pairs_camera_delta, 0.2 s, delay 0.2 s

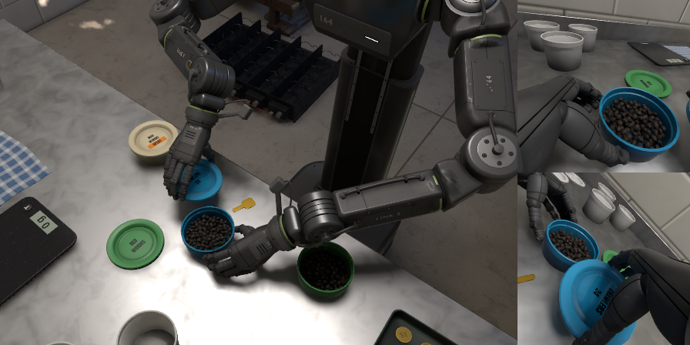R -124 14 911, -2 73 68, -45 60 -66, 81, tips 13 -17 99, 17 97 99, 3 99 100, -10 96 99, -23 90 84. L -66 135 852, -58 7 81, 62 -61 49, 69, tips 13 1 104, 18 -80 105, 4 -80 105, -10 -80 102, -23 -81 89. Camera 770, 0 -64 -77

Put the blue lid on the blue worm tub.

R: position x=+21 y=+66 z=-58 rotation rx=+5.0 ry=+0.0 rz=-4.2 thumb thumb_x=+0 thumb_y=+9 thumb_z=+4 index index_x=+0 index_y=-5 index_z=+2 middle middle_x=+1 middle_y=-5 middle_z=+2 ring ring_x=+0 ring_y=-2 ring_z=+1 little little_x=+0 little_y=+0 little_z=+0 | L: position x=+0 y=+1 z=+0 rotation rx=+0.1 ry=+0.0 rz=+0.0 thumb thumb_x=+0 thumb_y=+1 thumb_z=+1 index index_x=+0 index_y=+0 index_z=+0 middle middle_x=+0 middle_y=+0 middle_z=+0 ring ring_x=+0 ring_y=+0 ring_z=+0 little little_x=+0 little_y=+1 little_z=+0
